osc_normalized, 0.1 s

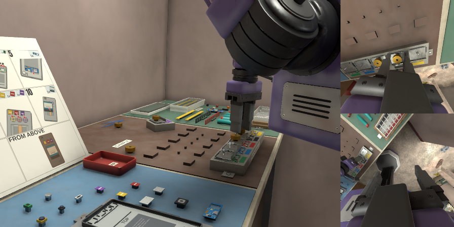R 338 -257 308, 0 0 -100, 0 -100 0, 94. L 342 19 52, 0 0 -100, 18 -98 0, 36. Base. Camera -241 587 252, 84 -50 -21, -50 -86 3

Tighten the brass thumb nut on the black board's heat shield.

[0.000, 0.000, 0.000, 0.000, 0.000, 0.000, -1.00, 0.000, 0.000, 0.000, -0.005, -0.003, 0.253, 0.23, 0.000, 0.000, 0.000]
